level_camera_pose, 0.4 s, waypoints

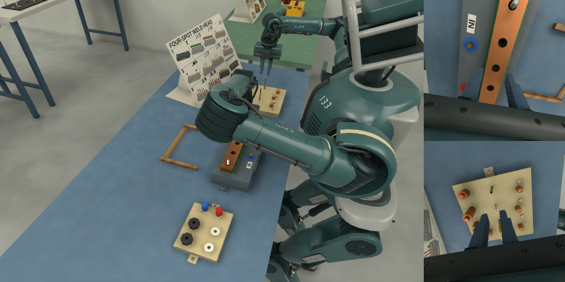R 230 607 1113, 1 100 1, 94 0 -33, 20. L 88 627 715, 1 100 1, -94 0 34, 40. Base. Camera 736, 0 68 74, 100 1 0
R558652528501600501594500467020 L522657429501600501406500534040 B500500500

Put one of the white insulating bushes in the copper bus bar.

R557652528501600501594500467020 L512654389501600500406500534040
